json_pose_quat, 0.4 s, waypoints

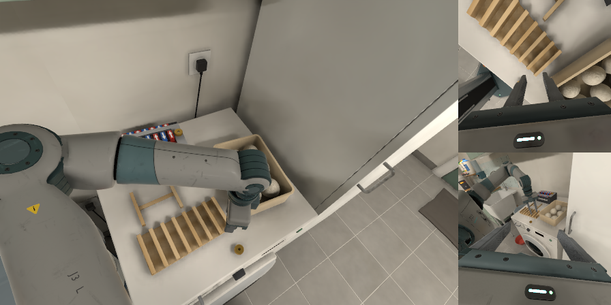R 362 -315 341, 23 87 -43, 85 -40 -34, 128. L 473 160 80, 1 0 -100, 99 -11 1, 44. Base. Camera 241 261 701, 59 -14 -79, -4 -99 14
{"right": {"position": [0.362, -0.315, 0.341], "rotation": [0.400, -0.759, -0.376, -0.350], "gripper": 0.128}, "left": {"position": [0.473, 0.160, 0.080], "rotation": [0.003, 0.745, 0.667, 0.005], "gripper": 0.044}, "base": [0.000, 0.000, 0.000]}

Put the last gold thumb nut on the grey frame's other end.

{"right": {"rotation": [0.400, -0.759, -0.377, -0.350]}, "left": {"position": [0.411, 0.124, 0.056], "rotation": [0.001, 0.643, 0.766, 0.000]}, "base": [0.000, 0.000, -0.001]}
